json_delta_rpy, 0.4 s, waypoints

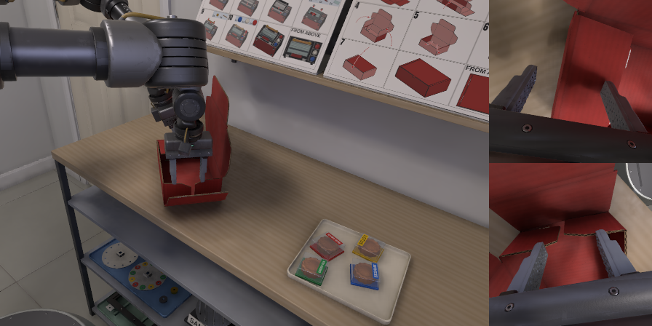R 536 -73 880, -1 1 -100, -98 21 1, 61. L 586 135 885, 33 -9 -94, -21 -98 2, 79. Base. Camera 268 -829 1417, 42 74 -52, 89 -46 7

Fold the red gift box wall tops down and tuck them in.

{"right": {"position": {"x": -0.5, "y": -1.7, "z": -14.4}, "rotation": {"roll": -0.5, "pitch": 0.1, "yaw": 0.0}, "grip": 0.57}, "left": {"position": {"x": 2.6, "y": 7.3, "z": -49.5}, "rotation": {"roll": 1.0, "pitch": -0.2, "yaw": 0.0}, "grip": 0.36}}
